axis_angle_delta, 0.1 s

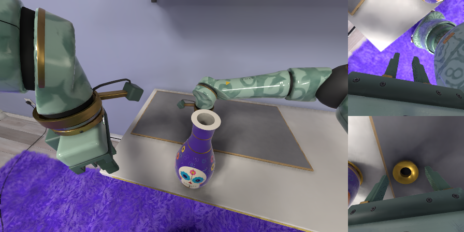R 509 -151 40, -1 0 -100, 97 -24 -1, 84. L 326 110 218, -1 0 -100, -94 -34 1, 30. Base. Camera 191 -9 462, 71 -8 -70, -11 -99 0

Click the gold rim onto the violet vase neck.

right position: -0.1 0.0 -0.8; rotation: 0.43 -0.90 0.09 0.2
left position: 0.0 0.0 0.0
base: 0.0 0.0 0.0
